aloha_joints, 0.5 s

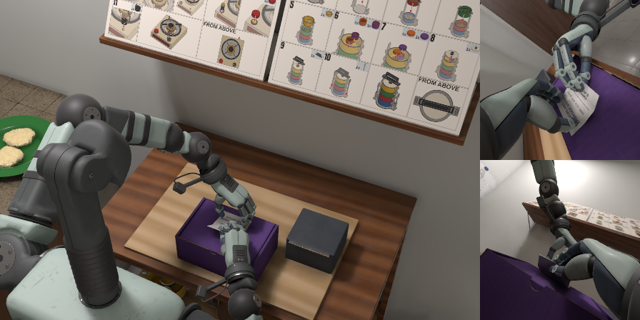R joints 52 40 70 120 -63 17 -129, 462 -1 119, 62 65 -44, 52 8 85, 0, tips 13 35 104, 18 45 105, 3 42 105, -11 39 102. L joints 123 8 28 87 -11 -33 -76, 513 2 114, 1 0 -100, 1 100 0, 43, tips 13 -11 104, 17 -67 105, 3 -67 106, -10 -68 102. Torso joints 740. Base. Camera -394 -485 1286, 64 33 -69, 45 -89 -1
[2.142, 0.132, 0.481, 1.518, -0.198, -0.575, -1.320, 0.54, 0.013, -0.011, 0.104, 0.017, -0.067, 0.105, 0.003, -0.067, 0.106, -0.010, -0.068, 0.102, 0.910, 0.702, 1.225, 2.093, -1.104, 0.302, -2.245, 0.00, 0.013, 0.035, 0.104, 0.018, 0.045, 0.105, 0.003, 0.042, 0.105, -0.011, 0.039, 0.102, 0.740, 0.000, 0.000, 0.000]

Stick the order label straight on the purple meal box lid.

[2.104, 0.121, 0.472, 1.502, -0.205, -0.556, -1.333, 0.54, 0.013, -0.011, 0.104, 0.017, -0.067, 0.105, 0.004, -0.068, 0.105, -0.011, -0.069, 0.102, 0.911, 0.701, 1.226, 2.088, -1.102, 0.303, -2.239, 0.01, 0.013, 0.047, 0.100, 0.017, 0.037, 0.102, 0.004, 0.037, 0.102, -0.010, 0.038, 0.102, 0.739, 0.000, 0.000, 0.000]
